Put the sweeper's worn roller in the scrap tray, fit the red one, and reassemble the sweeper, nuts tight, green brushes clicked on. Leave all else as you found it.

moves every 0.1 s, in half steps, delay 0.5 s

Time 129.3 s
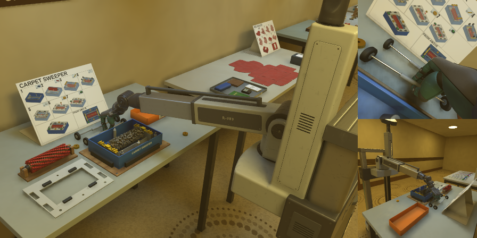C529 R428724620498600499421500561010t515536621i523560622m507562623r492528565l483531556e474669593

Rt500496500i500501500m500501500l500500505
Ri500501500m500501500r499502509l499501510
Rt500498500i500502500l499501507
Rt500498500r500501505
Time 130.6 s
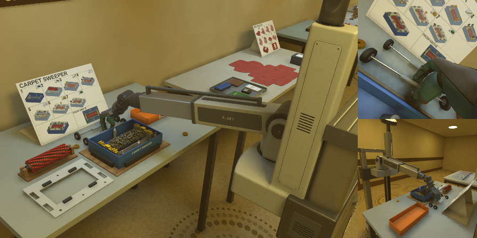C529 R428721620498600499421500561021t515529622i523566623m507566623r492531578l482532570e474667593

R560470483500558497500i500502500
R568486482500570497500t500506498i500499500m500497499r500499498l501500499
R574496479501574498500t499500500i500499500m500499500r500500499l500500501
R583500477501574498500t500502500i500501500l500500501
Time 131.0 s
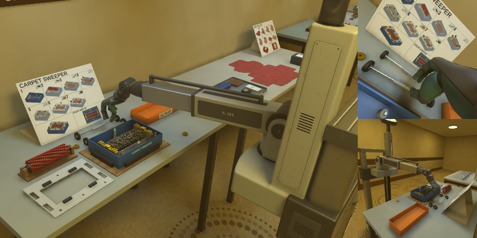C529 R432704619498600499425500566021t515529622i523566623m507566623r492532578l482533570e478651591

R586502477500574497500t501507498i500499499m500497499r500499497l501500498
R589502477500576497500t500498500i500501500m500501500r499500500l500500501
R586502477500576497500t500498500i500503500m500501500l500500501
R585502476500576497500t500502500i500500501m500499500r500500499l501500500
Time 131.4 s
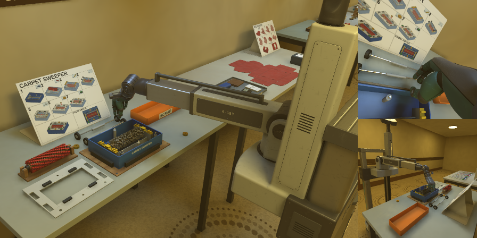C529 R447699615498600499463500593017t515533621i523566623m507564622r492531578l482532570e483647578

R575504481498576496500t501510497i500496499m499495498r501499496l502499496
R564508484498570496500t501512496i499494499m499493498
R547528488500546497500t499493502i500499500m500503501r500500502l500501502
R536544492500520497500i501501501r499501503l500501502
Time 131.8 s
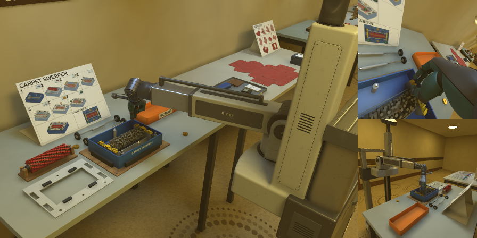C529 R467699609498600500524500597018t515532621i523568622m507564622r491531578l481532570e487647570

R521534497l500501502
Rt500496501l500501502
hold
hold
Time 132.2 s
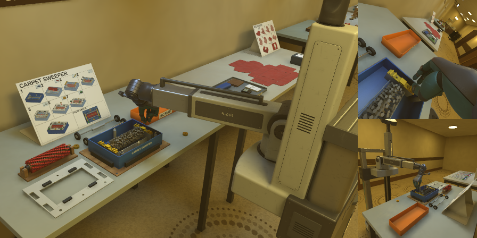C529 R480703605499600501561500579011t515537620i523564622m506562622r492531577l482532568e488649569

R497520503l500500501
R497538503
R499536504
R500524503497500500500
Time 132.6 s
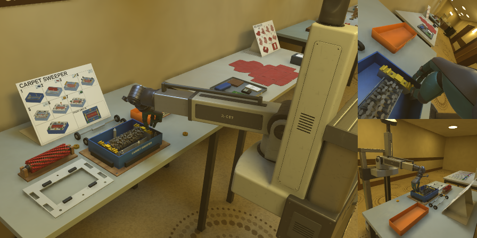C529 R482706605500600500562500579019t515530622i524565623m506565623r491532578l482533570e490653569

hold
Rm500504502
Rt500502500i500499500
Rt500505500i500496500
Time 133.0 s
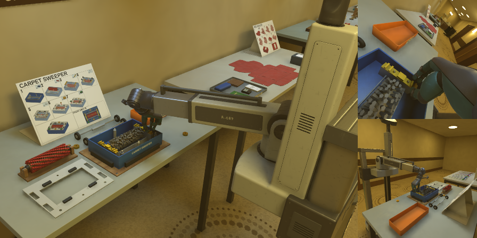C529 R481711605500600500562500579019t515530622i524565623m506563622r491532579l482532570e489658569

Rt500505500
Rt500503500i500496500
Rt500503499i499500500m500502501
Rt501507497i499498499m500499500r500499497l501500499
Rt501512495i499496499m500498499r501499496l502499496
Rt501512496i499495499m500497499
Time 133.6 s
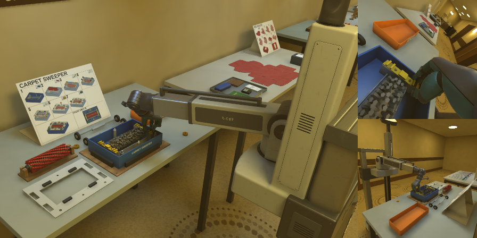C529 R481712605500600500562500579014t515532622i524562623m506561621r491532579l482532570e489658570

Rr500499496l502499496
Rr500499496l501499496
Rr500499496l501499496
Rr500499496l501499496
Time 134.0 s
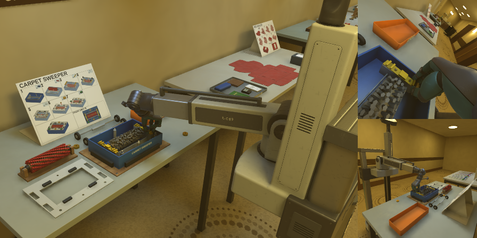C529 R481712605500600499562500579012t515534622i524562622m506561621r491531577l482532568e489658570

Rr500499496l501500496
Rr500499496
R500500503r500499496l500500498
R500496503r500499496l500500498
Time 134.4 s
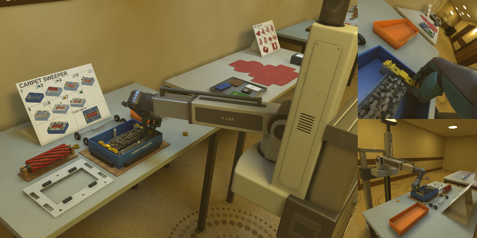C529 R481712605500600499562500579012t515534622i523561623m506561621r492530572l483531563e489658570

R500490503
R500486503r500500496l500501499
R502482501
R502478501
R500472503
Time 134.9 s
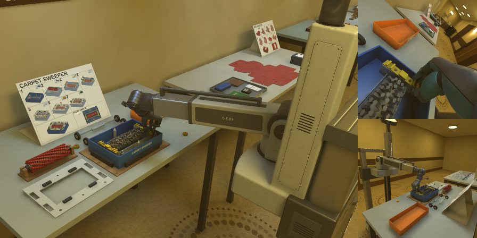C529 R481712605500600499562500579012t515534622i523561623m506561621r492529568l484530558e489658570

R500468503
R500478503
hold
hold
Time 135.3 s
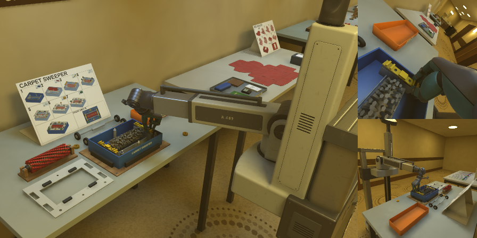C529 R481709605500600499562501579012t515534622i523561623m506561622r492528565l483531556e489655570

hold
hold
R509484511
R523472525
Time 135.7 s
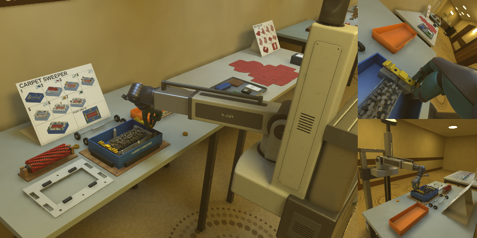C529 R481704605500600499562501579012t515534622i523561623m506561622r492528565l483531556e489651570

R546478548
R567492569i500496499m500495498r500501498
R579500582500498500500
R583502585
R583506585
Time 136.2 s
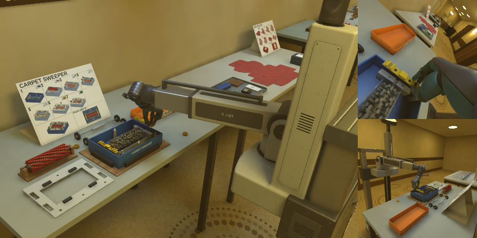C529 R483701607500600499562501579012t515534622i523561623m506561622r492528565l483531556e491648572

R578514581
R563540565
R543568545
R522584524
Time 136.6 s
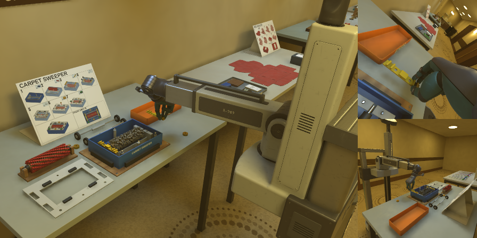C529 R499700623500600499561501579012t515534622i524562623m506561622r492529564l483531556e505648585

R506586508
R500572503
R499556502
R499532502
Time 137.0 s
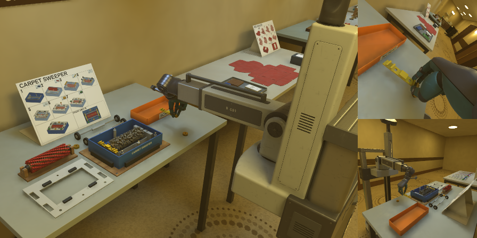C529 R513708637500600498561501579012t515534622i524562623m506561622r492529564l483531556e517654596

R500514500t501507497i499497499m499496498
R500504500t500502500i500499500m500499500r500500499
Rt500499500i500501500m500501500r500500501l500500501
Rr499500500l499500500
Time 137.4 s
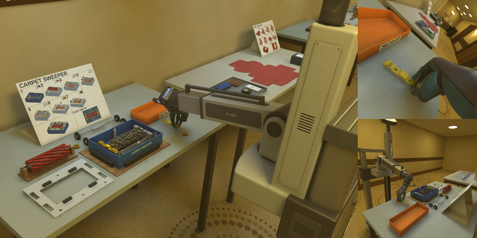C529 R514725638500600499561501579012t515534622i524562623m506561622r492529564l483531556e517668597

Ri500501500m500501500r500500499l500500499
Rt500499500i500501500m500501500r500500499l501500500
Rt500497500i500503500m500503500l501500500
Rt500496500i500504500m500504500
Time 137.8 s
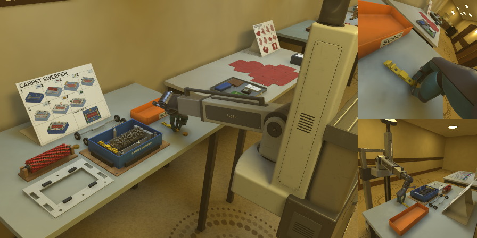C529 R514726638500600499561501579014t515533622i524562623m506562622r493529564l483531556e517669597

Rt500496500i500503500r500500504l500500502
Rt500497500m500502501r500499506l500500508
Ri500501500r499501509l499501511
Rm500501501r499502508l500500506
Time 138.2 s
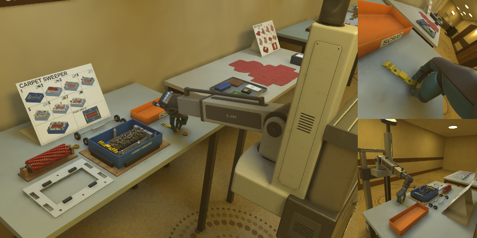C529 R514726638500600499561501579017t515532622i524564623m506564622r492529564l483531556e517669597

hold
Rr500501503l500501502
Rr500501503l500501506
hold
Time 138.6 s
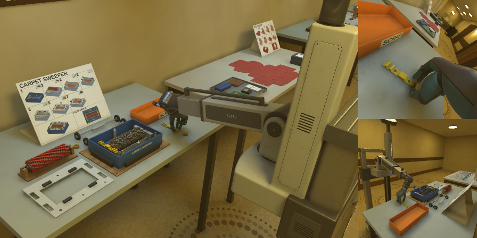C529 R514726638500600499561501579024t514528622i524567623m506567623r492529571l483531563e517669597

Rl500501502
R499500502l500501501
hold
hold
Rl500500501
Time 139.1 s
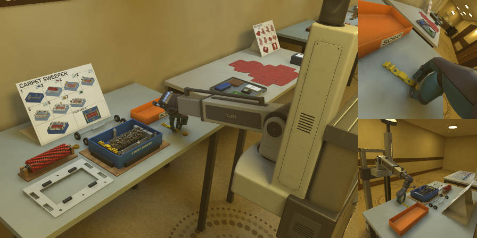C529 R514726638500600499561501579025t514527622i524568623m506568623r492531577l482532569e517669597

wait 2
R500472500
R498440499
R497416497
R491410495500496500500
R476418485500486500500
R463436473500472500500t501502500m500498500
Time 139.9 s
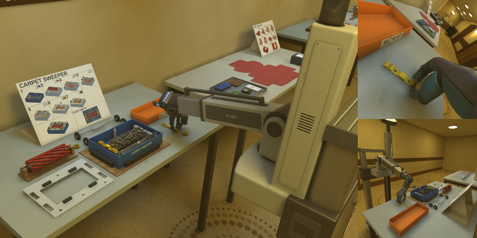C529 R514723638500600499561501579025t514527622i524568623m506568623r492531578l482532570e517667597

R455460469500452500500m500499500
R452478466500436500500t501506499i499498500m500497499r500499498l500500499
R445492460500430500500t500501500i499500500m500498500r500500499l500500501
R437498453499426502500i500501500m500499500l500500501
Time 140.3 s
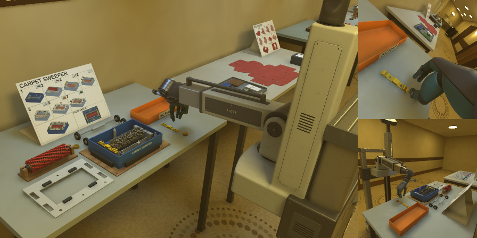C529 R511705636500600499557501582025t514527622i524568623m506568623r492531578l482532570e516652594

R433502449499426502500t500504499i500499500m500498500r500500499l501500500
R434502451500426503500t500499500i501500500m499500500r499500500l500500501
R433502449500426503500t499500500m500499500
R431502448499426502500t500498501i500498500m500501500
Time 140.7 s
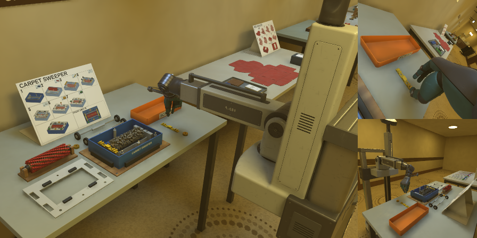C529 R501699628501600499519501598020t515531622i523567623m506565623r492531578l482532570e518647584

R433502449499426502500
R431502451499426502500
R431502451499426502500r501500500
R430502450499426502500
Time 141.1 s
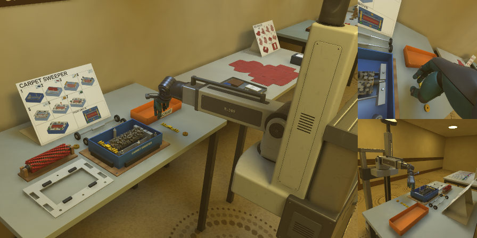C529 R486699617501600500464501593019t515531621i524567623m506564623r491531578l482532570e519647577

R431500448497426503500
R433500449497426503500r500500499
R431502451499426502500
R431502451499424502500
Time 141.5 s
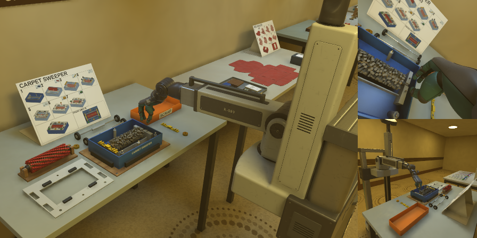C529 R470699605502600500417501556020t515530622i524565623m506565623r491531579l481532571e515647577

R431502451496426502500
R431502451496426502500
R431500451497426500500
R434500451497426500500
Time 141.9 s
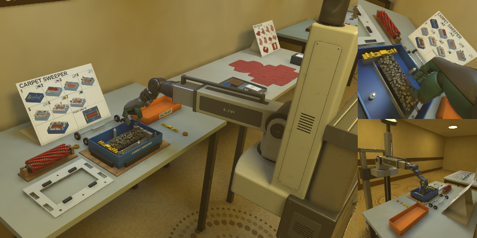C529 R457699595501600501401501512020t515530622i524565623m506565623r492532578l482532571e505647580

R442502457497426500500
R452508466499430502500
R461528474499454502500
R472544481
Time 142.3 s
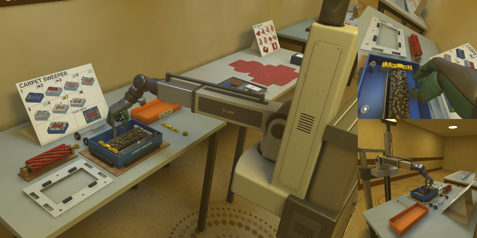C529 R443699584501600501409501458020t515530622i524565623m506565623r492532578l482532571e487647585

R486532488498498499500
hold
R500500503
hold
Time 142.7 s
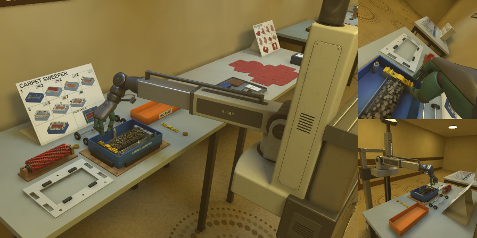C529 R432702576500600501437500422020t515530622i524565623m506565623r492532578l482532571e468650587

hold
hold
hold
R502498504
hold
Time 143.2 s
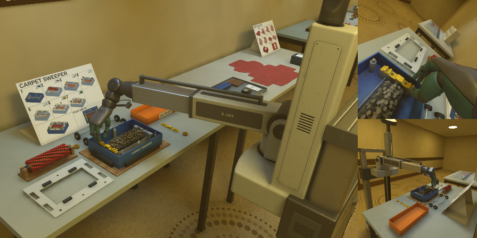C529 R430706574500600500438500421019t515530622i524565623m506565623r492532578l482532571e466653586

hold
R502500501
hold
R500510503
R499528502
R499534502
R500528503
R502516501
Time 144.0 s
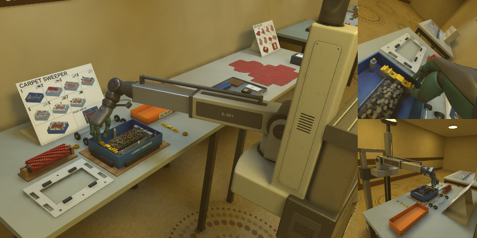C529 R430706574500600500438500421019t515530622i524565623m506565623r492532578l482532571e466653586

R500508500
Rm500504502
Rt500502500i500499500
Rt500506500i500496500m500504502
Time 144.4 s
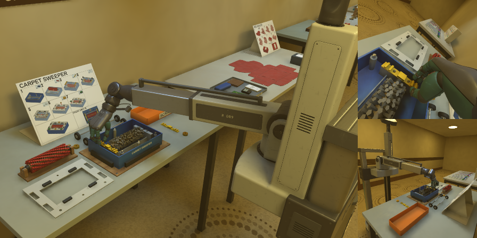C529 R430712574500600500438500421018t515530622i524565623m506563622r492532578l482532571e466658586

hold
Rt500505500i500496500
Rt500503499i500499500m500500501l501500500
Rt500508496i499497499m500498499r500499497l501500498
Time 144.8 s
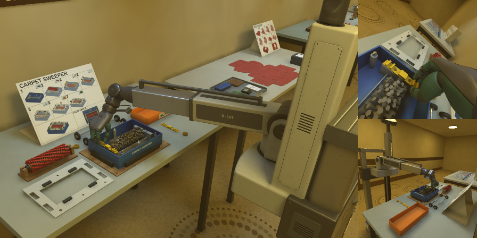C529 R430712574500600500438500421017t515531622i524565623m506562622r492532578l482532571e466659586

Rt501512495i499495499m500496499r500499496l502499496
Rr500499496
Ri499494499m500496499r500499496l502499496
Rr500499496l502499496
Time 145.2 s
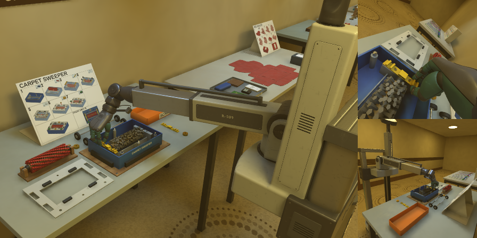C529 R430712574500600500438500421013t515534623i524562623m506562622r492532578l482532571e466659586

Ri499495499r500499496l501499496
Rr500499496l501499496
Rr500499496l501500497
Rr500499496l501500497
R500498503r500499496
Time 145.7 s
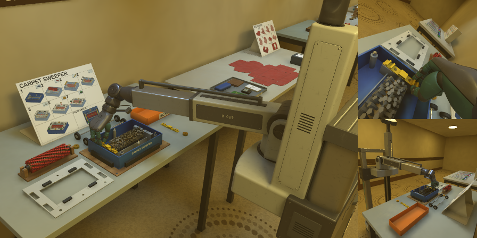C529 R430712574500600500438500421012t515535622i523562623m506561622r492530574l483531565e466659586

R500494503
R500490503r500500496l500501499
R502486501
R502480501
R502476501
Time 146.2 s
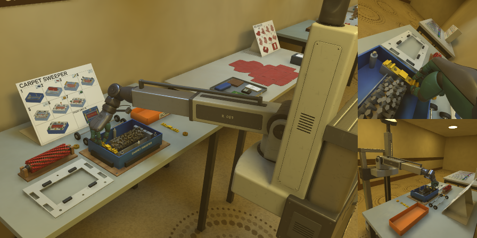C529 R430712574500600500438500421012t515535622i523562623m506561622r492529568l484530559e466659586

R500470503m500495498r499500497l500501500
R500468503
R500478503
hold
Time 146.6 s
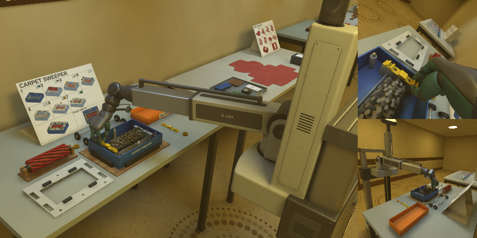C529 R430710574500600500438500421012t515535622i523562623m506562622r492528566l483530557e466656586

R502500501
hold
hold
hold
